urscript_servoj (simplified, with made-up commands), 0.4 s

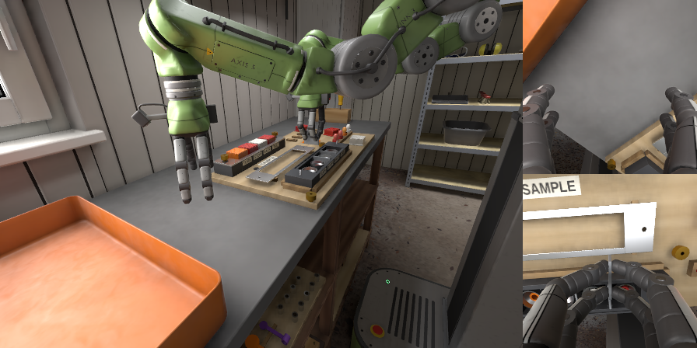R joints -39 -2 54 52 131 131 -96, 435 85 945, 0 -2 -100, -5 -100 2, 0, tips 18 -7 146, 18 8 146, -18 7 145, -18 -7 145. L joints 38 34 0 77 124 143 -141, 488 519 967, 0 0 -100, 69 -72 0, 126, tips 18 74 147, 18 -74 147, -18 -74 147, -18 74 147. Torso joints 818. Base. Camera 144 801 1152, 52 -75 -40, -83 -55 -6
right: servoj([-0.6814, -0.0331, 0.9400, 0.9022, 2.2892, 2.2947, -1.6774])
right: rq_move(255)
right: set_thumb([0.018, -0.007, 0.146])
right: set_index([0.018, 0.008, 0.146])
right: set_middle([-0.018, 0.007, 0.145])
right: set_ring([-0.018, -0.007, 0.145])
left: servoj([0.6689, 0.5927, 0.0034, 1.3387, 2.1594, 2.5026, -2.4596])
left: rq_move(0)
left: set_thumb([0.018, 0.074, 0.147])
left: set_index([0.018, -0.074, 0.147])
left: set_middle([-0.018, -0.074, 0.147])
left: set_ring([-0.018, 0.074, 0.147])
set_torso([0.818])
set_base([0.000, 0.000, 0.0000])

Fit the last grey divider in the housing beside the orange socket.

right: servoj([-0.8846, 0.1351, 0.8144, 0.8331, 2.3248, 2.2469, -1.4862])
right: set_thumb([0.018, 0.005, 0.140])
right: set_index([0.018, -0.009, 0.138])
right: set_middle([-0.018, -0.008, 0.138])
right: set_ring([-0.018, 0.008, 0.138])
left: servoj([0.6687, 0.5924, 0.0036, 1.3390, 2.1591, 2.5035, -2.4600])
set_base([0.000, 0.000, -0.0001])
